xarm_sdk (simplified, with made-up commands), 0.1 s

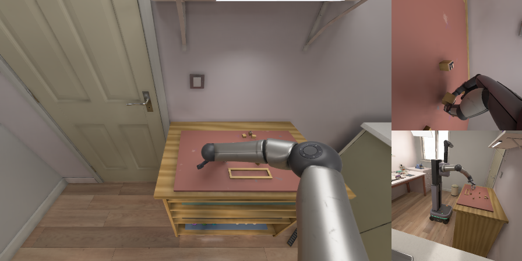R 576 -146 897, 1 -57 -82, 100 2 0, 9, tips 13 23 105, 13 53 105, 5 37 61, -8 34 54. Base. Head 0 40. Camera 136 -1 1443, 76 0 -64, 0 -100 0
arm.set_servo_cartesian([575.6, -145.5, 896.7, -179.7, 35.1, 91.1])
arm.set_gripper_position(99)
arm.move_thumb(12.8, 23.0, 105.0)
arm.move_index(12.8, 53.1, 105.4)
arm.move_middle(5.4, 36.8, 61.3)
arm.move_ring(-8.3, 34.4, 54.3)
base.move(0.0, 0.0, 0.0)
head.move(0.0, 40.1)

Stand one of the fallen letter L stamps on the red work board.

arm.set_servo_cartesian([575.5, -144.8, 889.4, -179.8, 35.0, 91.1])
arm.set_gripper_position(64)
arm.move_thumb(12.8, 25.8, 104.4)
arm.move_index(13.2, 50.7, 105.4)
arm.move_middle(5.3, 36.9, 61.5)
arm.move_ring(-8.3, 34.4, 54.4)
base.move(-0.1, 0.0, 0.0)
head.move(0.1, 40.1)
